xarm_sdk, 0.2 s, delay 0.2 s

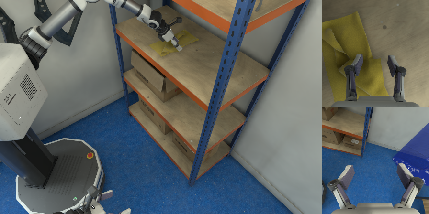R 598 -321 934, 63 57 -52, 76 -57 30, 96. L 731 541 984, 57 23 -79, 36 -93 0, 60. Camera 761 -547 1763, -7 63 -78, 99 12 1
right.set_servo_cartesian([598.0, -321.2, 934.0, 150.0, -52.9, 77.8])
right.set_gripper_position(850)
left.set_servo_cartesian([730.6, 541.2, 984.5, -179.8, -38.1, 21.1])
left.set_gripper_position(529)

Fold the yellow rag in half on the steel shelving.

right.set_servo_cartesian([598.0, -321.4, 933.8, 149.9, -52.9, 77.8])
left.set_servo_cartesian([732.4, 540.1, 985.3, -179.1, -37.9, 21.7])
